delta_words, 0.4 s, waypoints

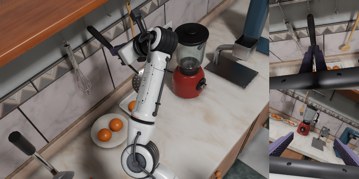R 714 727 441, -74 7 67, 63 -27 73, 128. L -133 526 622, -59 55 58, 70 0 71, 8. Camera 1017, -10 76 64, 99 13 0

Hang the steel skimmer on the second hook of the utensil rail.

R right 0 L left 26 down 59 away 25 tipaway 18 tipleft 19 close 8
